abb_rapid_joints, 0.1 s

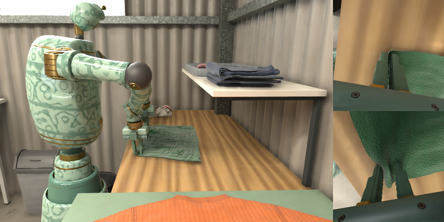R joints 96 22 -130 121 -141 66 14, 340 -98 775, 8 4 -100, 98 -18 7, 19. L joints 47 62 -71 123 82 -115 8, 355 336 788, 5 30 -95, 100 -2 4, 5. Torso joints 304. Base. Camera 441 -1188 1229, 3 97 -23, 100 -3 0
T_ROB_R: MoveAbsJ [95.8,22.0,-130.2,121.0,-141.1,66.3,13.5], vmax, fine, tool0;
T_ROB_R: g_MoveTo 19.4;
T_ROB_L: MoveAbsJ [46.8,62.1,-71.3,123.4,82.4,-114.8,8.2], vmax, fine, tool0;
T_ROB_L: g_MoveTo 4.6;
Set_torso [303.6];
Set_base [0.0,0.0,0.0];

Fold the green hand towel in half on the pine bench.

T_ROB_R: MoveAbsJ [96.4,21.7,-130.9,120.3,-140.1,65.1,13.6], vmax, fine, tool0;
T_ROB_R: g_MoveTo 13.4;
T_ROB_L: MoveAbsJ [46.8,62.1,-71.2,123.4,82.6,-114.9,8.3], vmax, fine, tool0;
T_ROB_L: g_MoveTo 0.0;
Set_base [-0.1,0.0,0.0];
